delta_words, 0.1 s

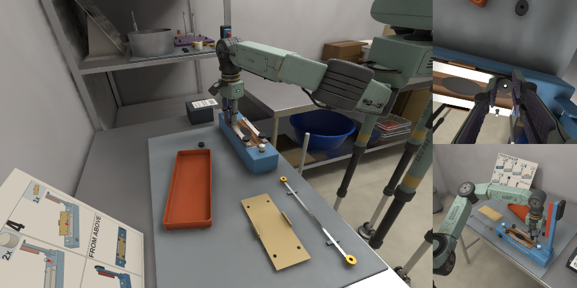R 35 375 741, 0 100 0, -51 0 86, 22. Base. Camera 1281, -3 55 84, 100 6 0

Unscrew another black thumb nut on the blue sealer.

R away 1 ccw 27 close 21 B500500500
